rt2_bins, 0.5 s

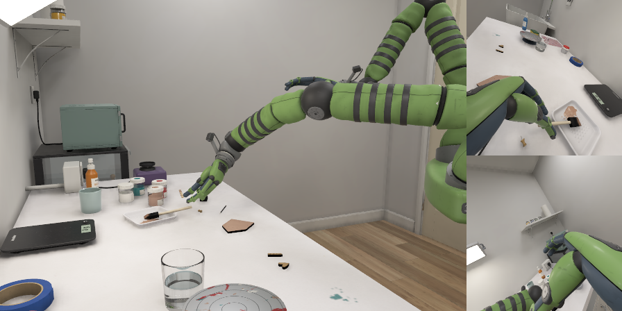R 586 -86 378, 52 80 -30, 84 -41 36, 118, tips 15 -28 141, 23 110 144, 6 110 144. L 857 249 63, 65 38 -66, 62 -76 17, 16, tips 16 -18 147, 15 -62 144, 6 -35 81. Camera 258 1266 400, 40 -90 -17, -92 -40 -1

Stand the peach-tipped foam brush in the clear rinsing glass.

0 128 128 128 128 128 128 0 128 128 128 128 128 128 128 128 128 131 130 107 128 128 128 231 128 128 127 128 128 128 128 128 128
